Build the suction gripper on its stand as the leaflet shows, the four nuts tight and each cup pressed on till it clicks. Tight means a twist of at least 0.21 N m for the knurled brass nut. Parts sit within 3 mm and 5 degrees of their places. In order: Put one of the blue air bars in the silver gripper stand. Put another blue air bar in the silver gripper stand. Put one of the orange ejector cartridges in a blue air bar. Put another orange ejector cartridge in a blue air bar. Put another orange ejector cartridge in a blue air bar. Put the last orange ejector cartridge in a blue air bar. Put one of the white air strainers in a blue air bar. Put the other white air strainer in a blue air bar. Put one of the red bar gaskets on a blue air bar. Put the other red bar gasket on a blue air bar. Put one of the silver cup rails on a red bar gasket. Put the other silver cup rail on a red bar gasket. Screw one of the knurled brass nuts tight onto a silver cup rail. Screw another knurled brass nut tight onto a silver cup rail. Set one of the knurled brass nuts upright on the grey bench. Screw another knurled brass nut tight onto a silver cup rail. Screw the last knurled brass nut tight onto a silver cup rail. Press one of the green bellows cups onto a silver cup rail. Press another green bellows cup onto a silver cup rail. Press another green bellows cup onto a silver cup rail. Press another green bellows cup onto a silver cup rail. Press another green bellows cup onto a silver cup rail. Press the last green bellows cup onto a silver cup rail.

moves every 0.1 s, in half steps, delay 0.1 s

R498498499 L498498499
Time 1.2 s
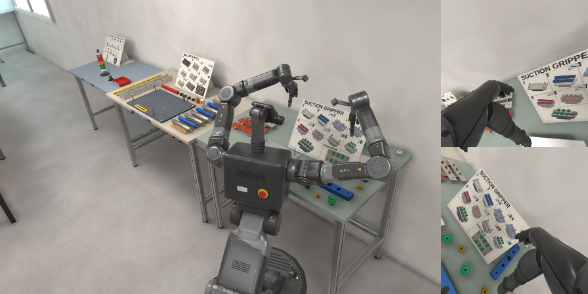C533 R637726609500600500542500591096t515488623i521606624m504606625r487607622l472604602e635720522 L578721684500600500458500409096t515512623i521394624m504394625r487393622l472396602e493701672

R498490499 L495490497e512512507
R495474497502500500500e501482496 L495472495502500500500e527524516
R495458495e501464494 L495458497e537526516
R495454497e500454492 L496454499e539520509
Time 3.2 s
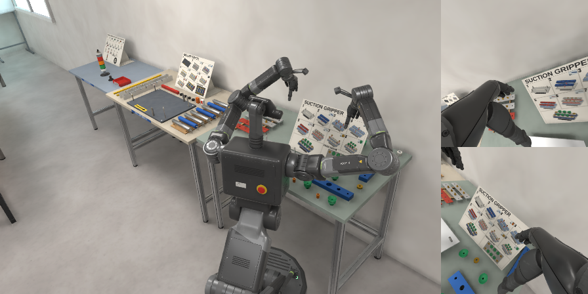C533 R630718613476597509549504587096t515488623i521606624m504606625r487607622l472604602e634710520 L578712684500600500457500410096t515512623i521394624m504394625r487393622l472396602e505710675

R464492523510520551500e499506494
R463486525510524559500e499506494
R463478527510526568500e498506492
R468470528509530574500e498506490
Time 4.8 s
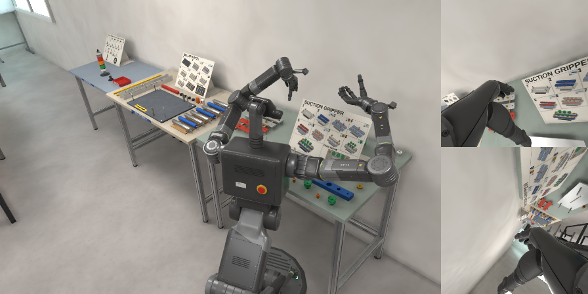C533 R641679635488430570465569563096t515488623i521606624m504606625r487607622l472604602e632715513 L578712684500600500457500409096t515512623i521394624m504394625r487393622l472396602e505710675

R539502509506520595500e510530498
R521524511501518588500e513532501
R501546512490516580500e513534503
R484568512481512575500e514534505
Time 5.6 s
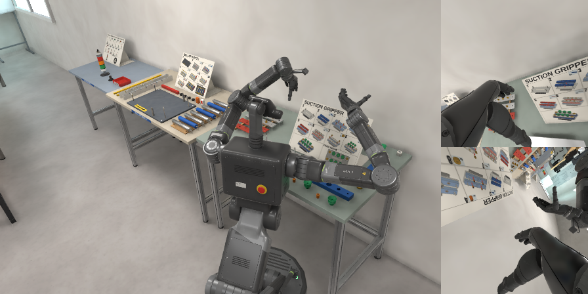C533 R646702638568483571431516570096t515488623i521606624m504606625r487607622l472604602e637728515 L578712684500600500457500409096t515512623i521394624m504394625r487393622l472396602e505710675

R489568488466508566500e523536527
R510536491478508561500e525534535
R528512495486510555500e523526538
R534496498491512549500e523518538
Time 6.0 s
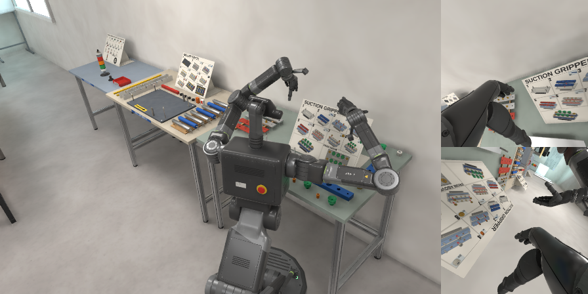C533 R645716636569528567431498572096t515488623i521606624m504606625r487607622l472604602e641735520 L578712684500600500457500410096t515512623i521394624m504394625r487393622l472396602e505710675

R535486502493512547500e519510539
R530482503494512545500
R525482502493510541500
R517482502492508537500e515496538
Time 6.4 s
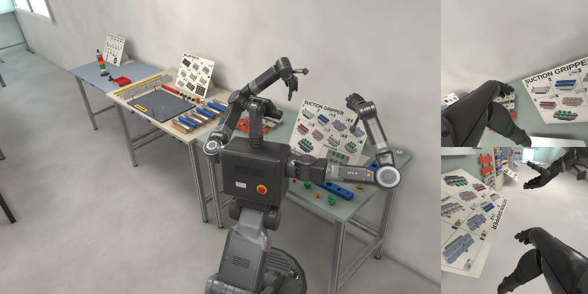C533 R652715636560554559440480578096t515488623i521606624m504606625r487607622l472604602e646738528 L578712684500600500457500409096t515512623i521394624m504394625r487393622l472396602e505710675

R508484500490508535500e512488532 Le501498496
R500486498486506536500
R490492494483502533500
R482502492479498532500
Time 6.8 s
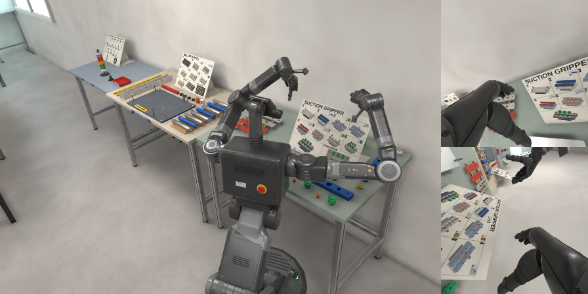C533 R654713636545573552450473582096t515488623i521606624m504606625r487607622l472604602e648736536 L578712684500600500457500409096t515512623i521394624m504394625r487393622l472396602e505710675

R472508486476498530500
R465516482472494527500e496466499 Le505498497
R457520475467492526500e491462490
R452524464463490527500e494466493
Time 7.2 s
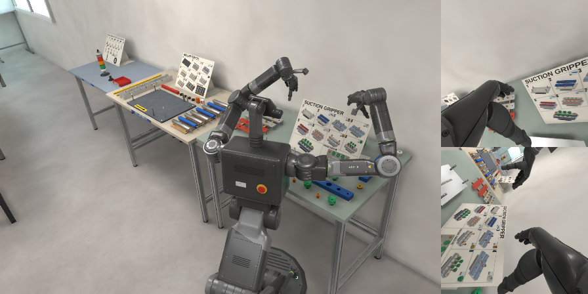C533 R648716634529587540453477585096t515488623i521606624m504606625r487607622l472604602e650734542 L578712685500600500458500409096t515512623i521394624m504394625r487393622l472396602e505710675

R449526457459488528500e496476499
R454520462466488522500e496478501
R463520466471488517500e498490500
R467514467475490514500e499490502
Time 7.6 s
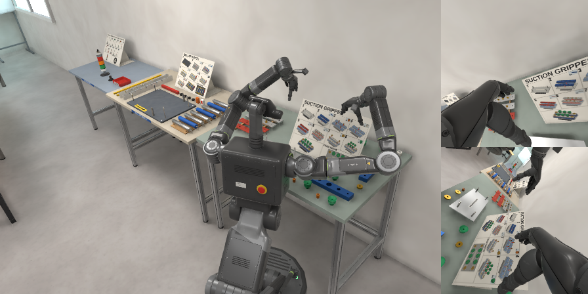C533 R638722625511598518449490585096t515488623i521606624m504606625r487607622l472604602e649729541 L578712685500600500457500409096t515512623i521394624m504394625r487393622l472396602e505711675

R472510470479492513500e499490502
R476506475482492510500
R481504480485494508500
R487502487491496504500
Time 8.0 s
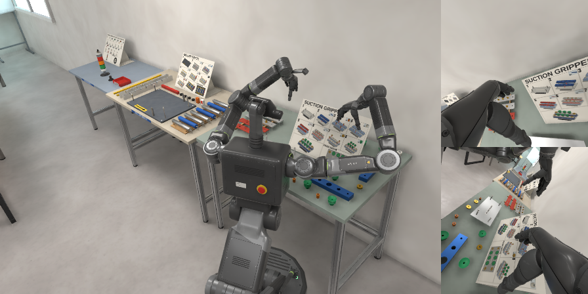C533 R633725619501600503444498583096t515488623i521606624m504606625r487607622l472604602e649727541 L578712684500600500457500410096t515512623i521394624m504394625r487393622l472396602e505710675

R492500494494498501500
hold
R498498499500500500500
hold
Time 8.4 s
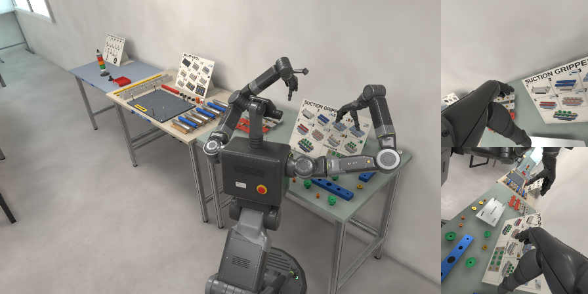C533 R632726617500600500443500582096t515488623i521606624m504606625r487607622l472604602e649727542 L578712685500600500457500409096t515512623i521394624m504394625r487393622l472396602e505711675

hold
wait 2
R494496499
R493494498
hold
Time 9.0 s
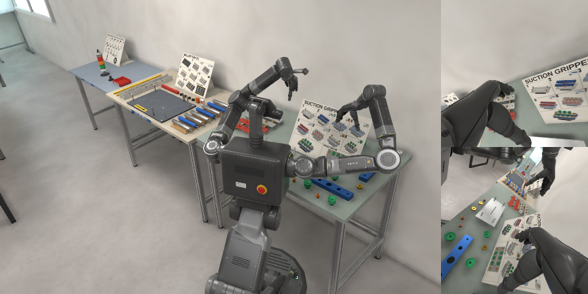C533 R632725617500600500443500582096t515488623i521606624m504606625r487607622l472604602e649727541 L578712685500600500457500409096t515512623i521394624m504394625r487393622l472396602e505711675

hold
R500498498
R514498489500498500500t500506501i500494501m500494500r500494500l500496502
R534502478500494500500t500511501i500489501m500488500r500488500l500491504
R559528463500486500500t500511501i500488501m500488500r500488500
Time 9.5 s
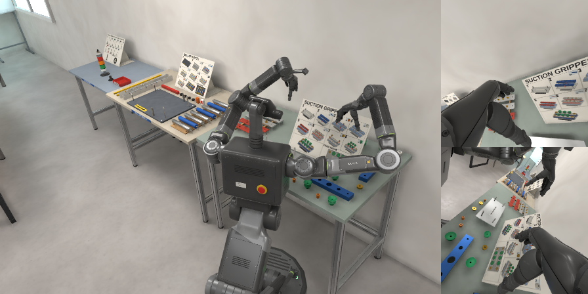C533 R633725617500600500442500582096t515489623i521604625m504605625r488606622l472604603e649727541 L578712685500600500457500409096t515512623i521394624m504394625r487393622l472396602e505711675

R577560453500478500500t500512500i500488500m500488500r500488500
R587580450500478500500t500512500i500488500m500488500r500488500l501495503
R590586456500482500500t500512500i500489500m500488500r500489500l501490503
R592588470t500512500i500495500m500497500r500494500
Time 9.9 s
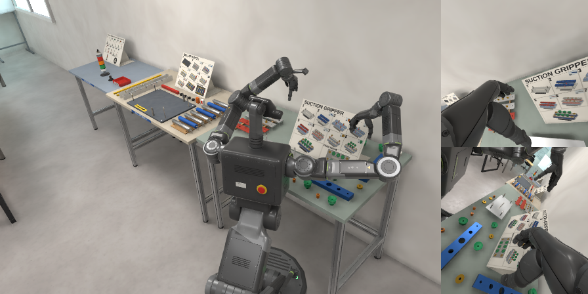C533 R648736608499600500432499574069t515504624i521588626m504589625r488589622l472595607e648734535 L578712684500600500457500409096t515512623i521394624m504394625r487393622l472396602e505711675

R593592484t500501500i500499500m500499500r500499500
R591594503t500505500i500497500m500498500r500498500l500497500
R585598521t501519497i500488499m500492499
R564600542t500502500i500499500m500499500
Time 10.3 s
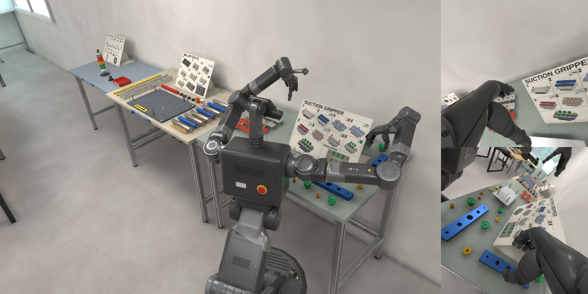C533 R668756604499600500430499571056t515512624i521582626m504584625r488584622l473585609e648738533 L578712684500600500457500409096t515512623i521394624m504394625r487393622l472396602e505711675

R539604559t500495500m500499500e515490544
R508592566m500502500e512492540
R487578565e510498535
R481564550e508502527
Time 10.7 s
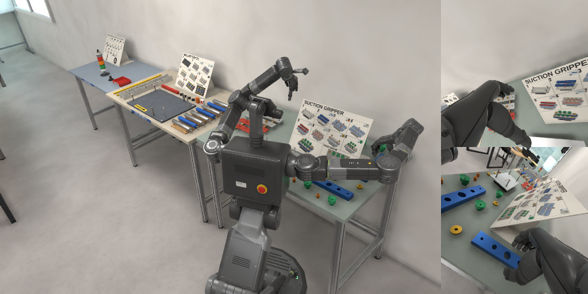C533 R678777615499600500430500571052t515514624i521581626m504581625r488582622l473584609e650736541 L578712685500600500457500409096t515512623i521394624m504394625r487393622l472396602e505710675

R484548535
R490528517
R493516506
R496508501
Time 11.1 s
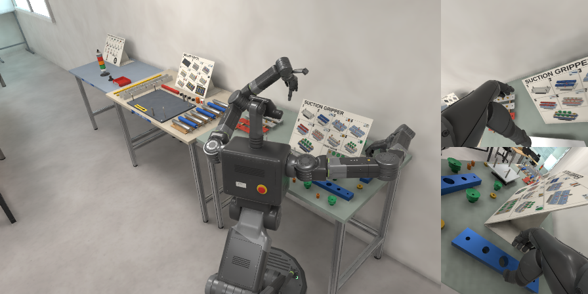C533 R675788623499600500430500571054t515512624i521581626m504581625r488582622l473584609e651737545 L578712685500600500457500409096t515512623i521394624m504394625r487393622l472396602e505710675

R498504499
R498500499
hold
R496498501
